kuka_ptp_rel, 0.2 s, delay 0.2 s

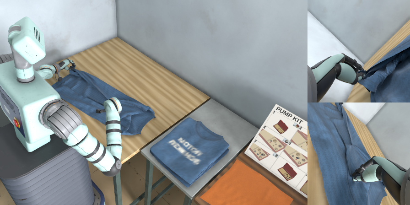R joints 21 29 -32 124 55 -96 44, 395 -88 46, 0 0 -100, 79 61 0, 0, tips 13 36 106, 19 42 106, 6 42 107. L joints -13 27 12 112 14 -23 27, 446 437 56, 65 13 -75, -74 -14 -66, 0, tips 15 -36 103, 19 -49 105, 4 -45 105. Torso joints 259. Base. Camera -218 -955 1174, 52 50 -69, 73 -69 5

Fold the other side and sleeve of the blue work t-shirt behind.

R: GRIP(0.4)
L: PTP_REL {A1 -1.25, A2 -0.44, A3 -0.02, A4 0.18, A5 -0.46, A6 1.30, A7 -0.47}
